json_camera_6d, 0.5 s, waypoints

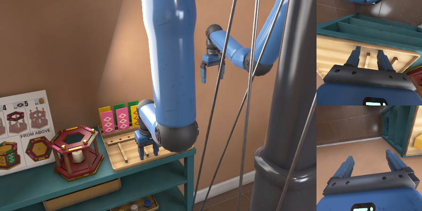R 269 -135 1248, 5 90 44, -91 23 -36, 94. L -39 199 1014, 0 83 56, -93 21 -31, 50. Base. Camera 1450, -5 -89 -44
{"right": {"position": [0.269, -0.135, 1.248], "rotation": [0.422, 0.382, -0.822, -0.905, 0.229, -0.358], "gripper": 0.094}, "left": {"position": [-0.039, 0.199, 1.014], "rotation": [0.376, 0.517, -0.769, -0.926, 0.207, -0.314], "gripper": 0.050}, "base": [0.000, 0.000, 0.000]}

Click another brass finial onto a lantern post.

{"right": {"position": [0.269, -0.135, 1.248], "rotation": [0.422, 0.383, -0.822, -0.905, 0.229, -0.358], "gripper": 0.094}, "left": {"position": [-0.029, 0.210, 0.993], "rotation": [0.375, 0.516, -0.770, -0.927, 0.207, -0.313], "gripper": 0.050}, "base": [0.000, 0.000, 0.000]}
